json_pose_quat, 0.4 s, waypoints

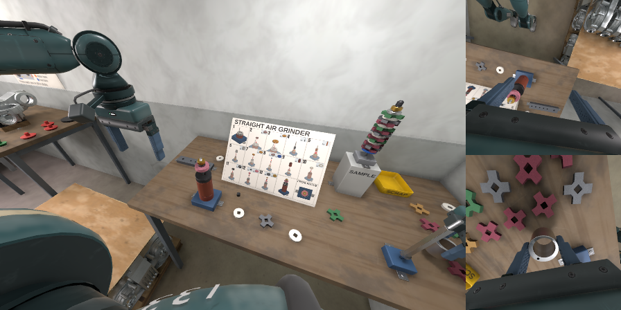R 508 -499 66, 0 0 -100, -98 21 0, 51. L 341 357 329, 0 0 -100, 0 100 0, 110. Base. Camera 112 28 559, 75 26 -61, 33 -95 0
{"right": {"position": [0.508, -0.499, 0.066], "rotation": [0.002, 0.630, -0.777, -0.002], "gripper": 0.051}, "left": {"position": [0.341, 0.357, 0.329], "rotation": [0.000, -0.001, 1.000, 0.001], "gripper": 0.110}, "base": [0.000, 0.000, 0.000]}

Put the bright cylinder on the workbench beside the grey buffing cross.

{"right": {"position": [0.367, -0.460, 0.116], "rotation": [0.002, 0.630, -0.777, -0.003], "gripper": 0.041}, "left": {"position": [0.340, 0.357, 0.328]}}
